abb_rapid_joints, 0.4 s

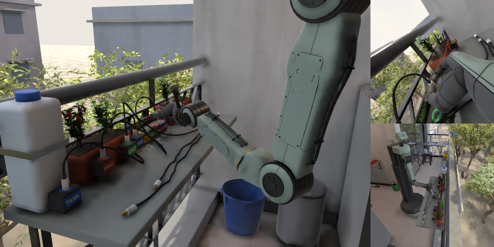R joints 7 2 110 -16 -38 93, 711 -79 79, 88 35 -33, 37 -93 0, 0, tips 24 42 128, 25 69 130, 8 54 76, -13 52 67. Torso joints 536. Base. Camera -155 613 371, 68 -68 -28, -70 -71 0
MoveAbsJ [7.1,1.7,109.9,-15.6,-37.8,93.1], vmax, fine, tool0;
g_MoveTo 0.0;
Set_thumb [23.6,42.4,128.4];
Set_index [24.8,68.8,130.1];
Set_middle [8.2,54.1,75.6];
Set_ring [-13.4,51.9,66.9];
Set_torso [536.4];
Set_base [0.0,0.0,0.0];

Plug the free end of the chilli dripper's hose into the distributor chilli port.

MoveAbsJ [5.5,1.3,108.8,-21.9,-36.2,100.7], vmax, fine, tool0;
g_MoveTo 0.5;
Set_thumb [24.6,49.8,125.5];
Set_index [25.5,61.7,126.1];
Set_middle [8.2,54.0,74.8];
Set_ring [-13.4,51.9,66.8];
